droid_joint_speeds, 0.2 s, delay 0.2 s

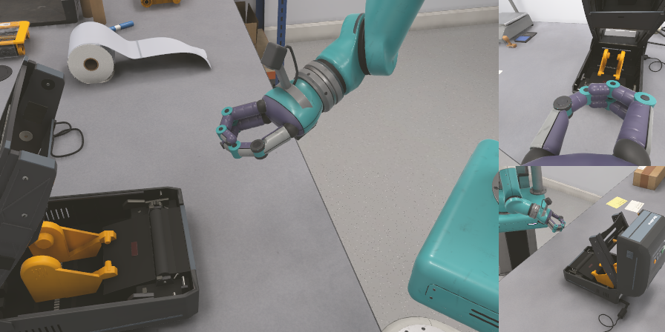R joints -12 25 138 95 72 -90, 392 253 200, 32 88 -35, 93 -37 -7, 0, tips 0 23 103, 10 13 100, -10 13 100. Torso joints 496. Camera 118 623 581, 42 -63 -65, -83 -55 0

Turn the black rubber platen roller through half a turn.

[-0.35, 0.16, -0.52, 0.19, -1.13, 0.92, 1.00, 0.000, 0.000, 0.000, 0.000, 0.000, 0.000, 0.000, 0.000, 0.000, 0.000]
